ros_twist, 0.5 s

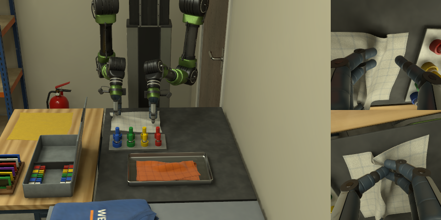R 404 -167 865, -2 0 -100, -100 7 2, 0, tips 0 -3 140, 12 6 144, -12 3 145. L 465 6 872, 8 -1 -100, 100 -3 8, 31, tips 0 25 146, 12 -24 146, -12 -24 147. Base. Camera 2284 -63 1868, -88 6 -46, 6 100 2

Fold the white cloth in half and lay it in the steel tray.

right_twist: {linear: {x: 0.000, y: 0.000, z: 0.000}, angular: {x: 0.00, y: 0.00, z: 0.00}}
right_gripper: {position: 0.000}
right_thumb: {thumb_x: 0.000, thumb_y: 0.000, thumb_z: 0.000}
right_index: {index_x: 0.000, index_y: 0.000, index_z: 0.000}
right_middle: {middle_x: 0.000, middle_y: 0.000, middle_z: 0.000}
left_twist: {linear: {x: -0.057, y: 0.010, z: -0.041}, angular: {x: 0.01, y: 0.20, z: 0.00}}
left_gripper: {position: 0.039}
left_thumb: {thumb_x: 0.000, thumb_y: 0.005, thumb_z: 0.000}
left_index: {index_x: 0.000, index_y: -0.004, index_z: 0.000}
left_middle: {middle_x: 0.000, middle_y: -0.004, middle_z: 0.000}
cmd_vel: {linear: {x: 0.000, y: 0.000}, angular: {z: 0.000}}
